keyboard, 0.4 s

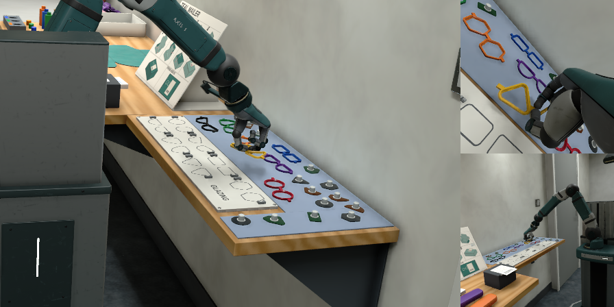R 111 610 1763, -4 100 -5, 88 6 47, 0, tips 18 37 106, 19 54 107, 6 45 63. Base. Camera 653, 4 33 94, 99 -11 0

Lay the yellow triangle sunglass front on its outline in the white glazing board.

> a56 r16 s63 k13 q17 j4
